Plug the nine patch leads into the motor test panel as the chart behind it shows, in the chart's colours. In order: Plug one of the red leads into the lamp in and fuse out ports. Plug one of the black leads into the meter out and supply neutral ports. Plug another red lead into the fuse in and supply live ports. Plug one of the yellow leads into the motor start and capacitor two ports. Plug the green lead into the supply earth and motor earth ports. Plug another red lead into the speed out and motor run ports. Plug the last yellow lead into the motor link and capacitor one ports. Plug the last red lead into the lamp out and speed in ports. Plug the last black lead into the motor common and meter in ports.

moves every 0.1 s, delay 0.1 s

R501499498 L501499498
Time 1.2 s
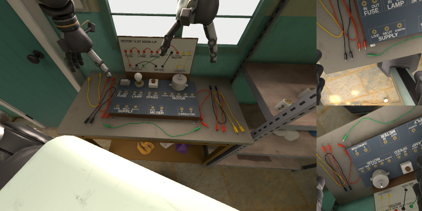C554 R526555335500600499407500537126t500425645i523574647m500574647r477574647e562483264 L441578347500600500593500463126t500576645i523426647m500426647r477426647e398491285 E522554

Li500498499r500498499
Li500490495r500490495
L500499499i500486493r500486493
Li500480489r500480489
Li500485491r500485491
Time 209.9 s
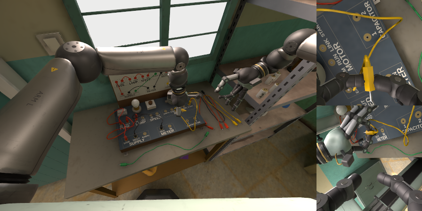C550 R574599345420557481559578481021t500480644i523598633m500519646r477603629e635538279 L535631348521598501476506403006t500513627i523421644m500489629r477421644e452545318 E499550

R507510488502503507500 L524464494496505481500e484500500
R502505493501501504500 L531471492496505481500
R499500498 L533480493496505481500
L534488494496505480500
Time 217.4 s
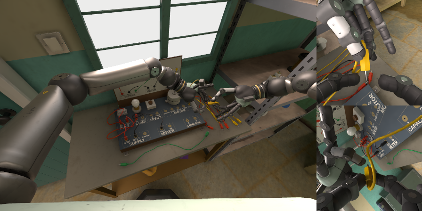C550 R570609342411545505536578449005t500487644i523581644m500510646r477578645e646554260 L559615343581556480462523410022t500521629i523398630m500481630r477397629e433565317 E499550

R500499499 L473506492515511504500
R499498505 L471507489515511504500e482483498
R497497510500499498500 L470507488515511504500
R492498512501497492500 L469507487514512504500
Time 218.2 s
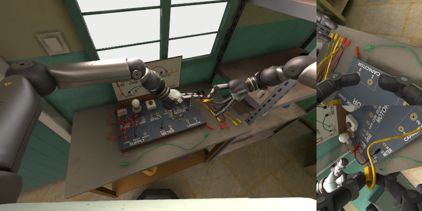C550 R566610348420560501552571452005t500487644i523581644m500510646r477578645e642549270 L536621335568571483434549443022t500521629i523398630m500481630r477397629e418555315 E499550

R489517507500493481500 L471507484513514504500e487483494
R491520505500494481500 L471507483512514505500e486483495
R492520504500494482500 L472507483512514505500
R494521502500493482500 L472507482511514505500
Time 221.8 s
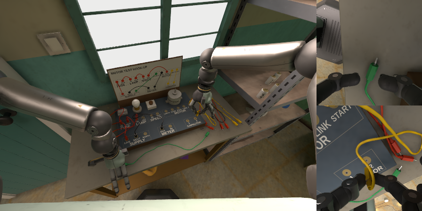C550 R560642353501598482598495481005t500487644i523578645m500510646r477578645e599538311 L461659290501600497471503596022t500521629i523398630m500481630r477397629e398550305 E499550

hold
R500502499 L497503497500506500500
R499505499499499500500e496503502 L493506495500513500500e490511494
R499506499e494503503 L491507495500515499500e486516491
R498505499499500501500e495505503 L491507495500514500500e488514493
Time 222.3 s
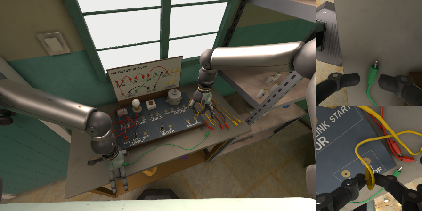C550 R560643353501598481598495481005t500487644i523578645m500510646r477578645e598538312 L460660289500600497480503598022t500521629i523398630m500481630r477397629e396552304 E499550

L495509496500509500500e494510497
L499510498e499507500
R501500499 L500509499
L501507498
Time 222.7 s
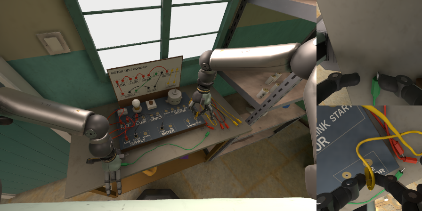C550 R560645353500598480598496481005t500487644i523578645m500510646r477578645e598539312 L457664288500600496494504600022t500521629i523398630m500481630r477397629e394556302 E499550

L501504494501493500500
L502501489500486500500
L504499486500484500500
L505499488500485500500
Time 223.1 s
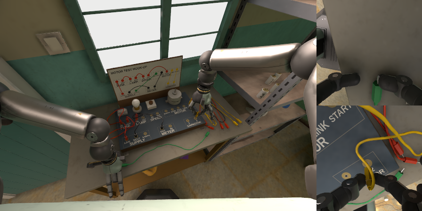C550 R560645353500598480598496481005t500487644i523578645m500510646r477578645e598539312 L458666286501600496484504599022t500521629i523398630m500481630r477397629e394559302 E499550

L504500496499492500500
R500499499 L503500503498498500500
L503500507498501499500
L503500508498502499500
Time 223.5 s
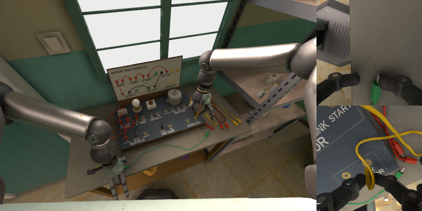C550 R560645353500598480598496481005t500487644i523578645m500510646r477578645e598539312 L460666284501600495471505596022t500521629i523398630m500481630r477397629e395560302 E499550

L505500506
L508500503
L506499500
hold
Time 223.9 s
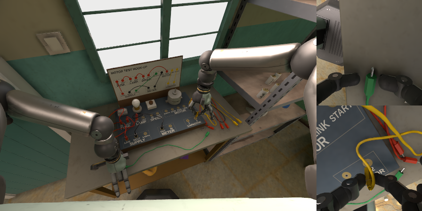C550 R560645353500598480598496481005t500487644i523578645m500510646r477578645e598539312 L462666287502600493473507596022t500521629i523398630m500481630r477397629e397560304 E499550

hold
L500500499
L500500499500501500500
R500502499 L500500499500503500500
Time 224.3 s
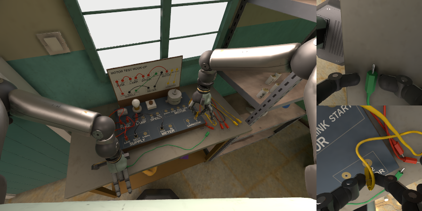C550 R560645353500598480598496481005t500487644i523578645m500510646r477578645e598539312 L462666287502600493473507596022t500521629i523398630m500481630r477397629e397560304 E499550

R500505499 L500501499500505500500
R500506499 L500501499500504500500
R500506499 L500501499t500499500m500502500
R500506499 Lt500495500m500505500
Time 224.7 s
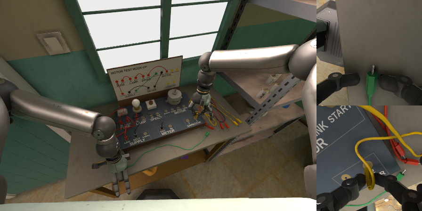C550 R559647353500598480598496481005t500487644i523578645m500510646r477578645e597540312 L462666287502600493478507597022t500521629i523398630m500481630r477397629e398560304 E499550

R500507498
R500509498 Lm500505500
R500510499 L500500500t500497500m500505500
R500511499 Lt500497500m500505500
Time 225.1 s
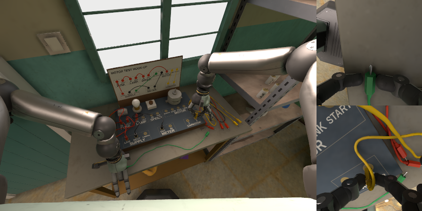C550 R559648353500598480598496481005t500488644i523578645m500510646r477578645e597541313 L462667287502600493478507597014t500517629i523398630m500485630r477397629e398560305 E499550

R501512498t500525487m500461473 Lt500497500m500505500
R501512497t500525486m500462474 Lt500501500m500502499
Lt500499498i500503503m500504497r500504503
Li500506505r500506505
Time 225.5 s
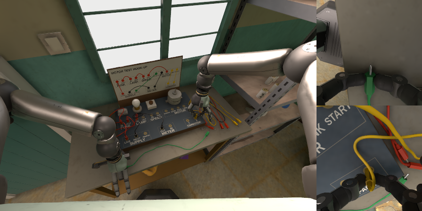C550 R559650354500598480598496481005t500488643i523578645m500511645r477578645e597542314 L462667287502600493478507597010t500516629i523398630m500488631r477398629e398560305 E499550

Lt500497499m500505498r500506505
Li500506505r500506505
Li500506505r500506505
Lm500505498r500507505
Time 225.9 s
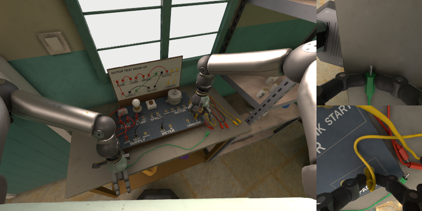C550 R559650354500598480598496481005t500488643i523578645m500511645r477578645e597542314 L462667287502600493478507597009t500516628i523404634m500489630r477404634e398560305 E499550

Li500502501r500507504
L500497500
L500494500i500499499r500505503
L501491500t500496499i500503502
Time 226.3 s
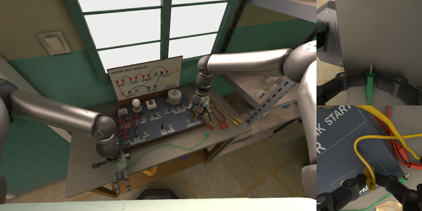C550 R559650354500598480598496481005t500488643i523578645m500511645r477578645e597542314 L462666287502600493478507597009t500516629i523408638m500489630r477412640e398560305 E499550

L501490500
L501490500
L501490500e501490501
L501493500
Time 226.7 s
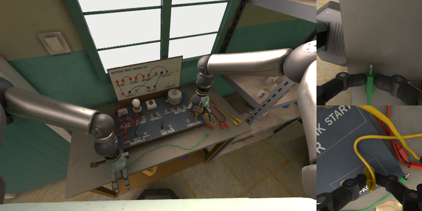C550 R559650354500598480598496481005t500488643i523578645m500511645r477578645e597542314 L462662288502600493478507597008t500515629i523411639m500489631r477415642e397556305 E499550

hold
L500499499
hold
hold
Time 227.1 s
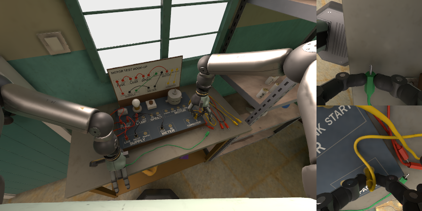C550 R559650354500598480598496481005t500488643i523578645m500511645r477578645e597542314 L462661287502600493478507597008t500515629i523411640m500489631r477415642e397555305 E499550

R501504498t500519491m500469483
R501501498t500507498m500488496
Rt500499500m500499500
Rm500501500
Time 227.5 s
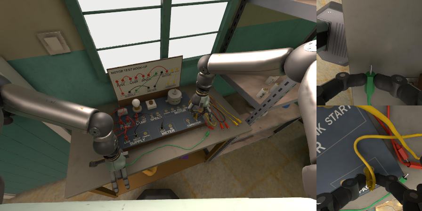C550 R559650353500598480598496481007t500487644i523578645m500512646r477578645e597542313 L462661287502600493478507597008t500515629i523411640m500489631r477415642e397555304 E499550

hold
R501500499t500500499
R501491499t500497500m500502500
R500480499t500496500m500503500
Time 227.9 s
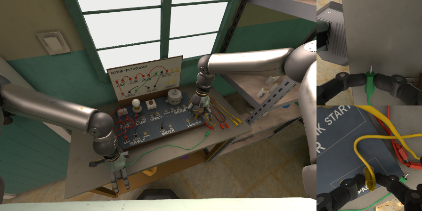C550 R560649353501598480598496481011t500485643i523578645m500514646r477578645e597541313 L462661287502600493478507597008t500515629i523411640m500489631r477415642e397555304 E499550

R499469501
R499465502500501500500i500509495m500503500r500509495
R499469504501508499500t500498501i500514492r500514492
R499476506502515499500t500498501i500514492m500502500r500514492
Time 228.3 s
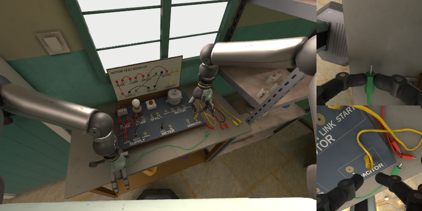C550 R559637354500598481598496479016t500482643i523581643m500517646r477582643e598536312 L462661287502600493478507597008t500515629i523411640m500489631r477415642e397555304 E499550

R499480507502518500500t500497501i500516490r500515490
R499480510502518500500t500498501i500512492r500512492e498490498
R499483512502518500500i500509493r500508494e493488500
R497485515502518500500m500501500r500504496
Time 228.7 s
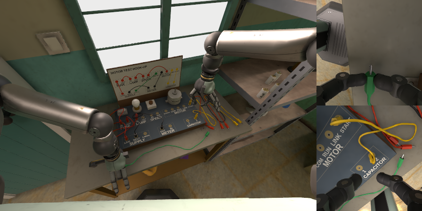C550 R559628358496599484589496454020t500480645i523600632m500518646r477600632e599531310 L462661287502600493478507597008t500515629i523411640m500489631r477415642e397555304 E499550

R497489517502518500500r500502498
R497492520501519500500i500502498
R497497520501519501500
R497501520501518501500i500503497
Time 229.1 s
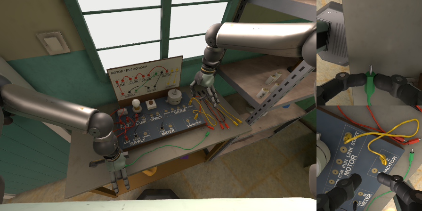C550 R557624367492599487572497431021t500480645i523600631m500519646r477602629e596530311 L462661287502600493478507597008t500515629i523411640m500489631r477415642e397555304 E499550

R498505518501518501500
R498508516501519501500
R498512513501519501500
R498514510501518501500
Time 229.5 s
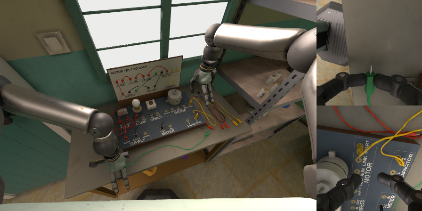C550 R556628376487599492547499412021t500480645i523600631m500519646r477602629e593536314 L462661287502600493478507597008t500515629i523411640m500489631r477415642e397555304 E499550

R499514506501518502500
R500514504501519502500
R500513502500519502500
R500512501500517502500
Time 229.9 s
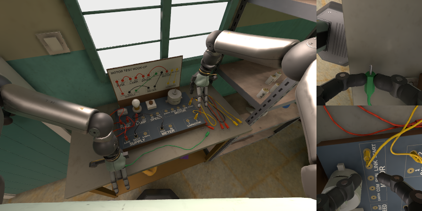C550 R556633378483599496524500403021t500480645i523600631m500519646r477602629e595541314 L462661287502600493478507597008t500515629i523411640m500489631r477415642e397555304 E499550

R500515500500510502500
R500517500
R500512499
hold
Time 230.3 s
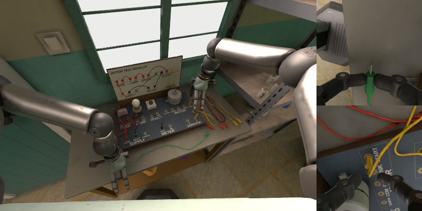C550 R556640379481598497512500401021t500480645i523600631m500519646r477602629e597546314 L462661287502600493478507597008t500515629i523411640m500489631r477415642e397555304 E499550

hold
hold
hold
R500506498
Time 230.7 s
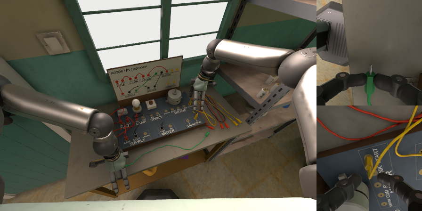C550 R556640379481598498512500401021t500480645i523600631m500519646r477602629e597547314 L462661287502600493478507597008t500515629i523411640m500489631r477415642e397555304 E499550

R501513497
R501515497 Lt500496497i500501501m500505498
R501512498
R500510498
